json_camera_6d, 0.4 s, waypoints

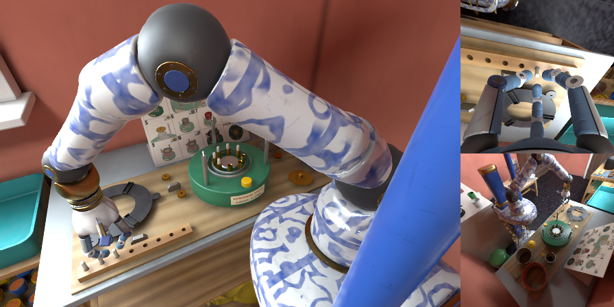R -285 219 583, 3 81 58, -99 9 -9, 20, tips 0 -18 147, 16 9 147, -16 9 147. Base. Camera 1366, -3 -81 -58
{"arm": {"position": [-0.285, 0.219, 0.583], "rotation": [0.127, 0.573, -0.810, -0.992, 0.094, -0.089], "gripper": 0.020, "thumb": [0.000, -0.018, 0.147], "index": [0.016, 0.009, 0.147], "middle": [-0.016, 0.009, 0.147]}, "base": [0.000, 0.000, 0.000]}

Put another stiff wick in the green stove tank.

{"arm": {"position": [-0.286, 0.230, 0.592], "rotation": [0.127, 0.573, -0.810, -0.991, 0.096, -0.088], "gripper": 0.015, "thumb": [0.000, -0.014, 0.147], "index": [0.012, 0.007, 0.147], "middle": [-0.013, 0.007, 0.147]}, "base": [0.000, 0.000, 0.000]}
